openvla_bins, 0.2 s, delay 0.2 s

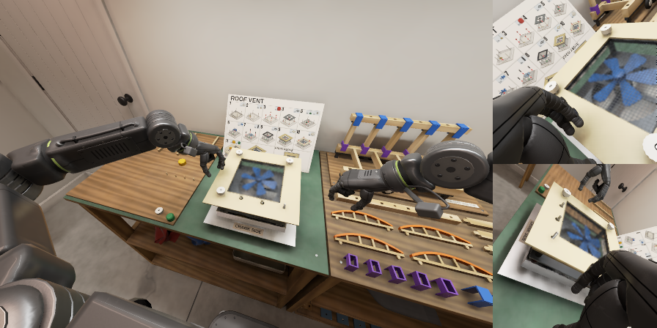R 248 98 421, 0 74 68, -82 -39 42, 25, tips 13 13 105, 13 66 105, 6 36 62, -8 34 55, -18 33 50. L -102 19 531, 13 83 54, -62 49 -61, 36, tips 12 -15 104, 20 -64 106, 5 -63 105, -8 -34 55, -18 -33 50. Base. Camera 543, 0 -73 -68

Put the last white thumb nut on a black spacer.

128 128 128 128 128 128 81 128 128 128 128 128 128 128 128 128 128 128 128 128 128 128 87 139 123 137 128 136 113 128 128 128 128 128 128 128 128 128 128 128 128 128 128 128 128 128 128
